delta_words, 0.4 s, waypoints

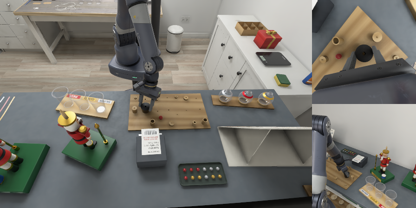R -33 622 459, -16 94 -30, -89 0 46, 49. Base. Camera 667, 3 79 61, 100 -3 0

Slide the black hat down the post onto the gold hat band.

R left 1 up 16 near 1 close 10
